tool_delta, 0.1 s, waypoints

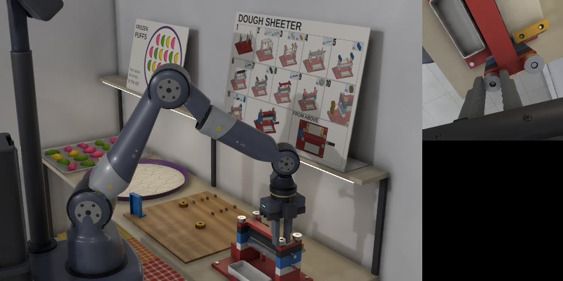R 183 707 1356, 0 100 0, 90 0 43, 22. Base. Camera 1669, 0 31 95, 100 0 0

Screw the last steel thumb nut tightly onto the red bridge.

R500501500500500585493 B501501500
